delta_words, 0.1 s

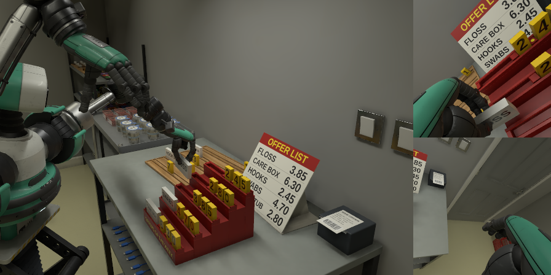R -174 161 621, 0 100 0, 99 0 -11, 96, tips 15 -12 123, 21 106 124, 4 106 125, -13 107 122, -28 104 102. L -84 466 1070, -4 100 8, -87 0 -49, 9, tips 15 -34 124, 24 -58 125, 6 -58 125, -10 -42 56, -22 -42 51. Base. Camera 660, 0 34 94, 100 1 0

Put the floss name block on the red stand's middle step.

R right 0 L right 7 down 13 near 41 tipaway 0 close 9t502485496i498507498m500507497r500500500l501501501 B500500500
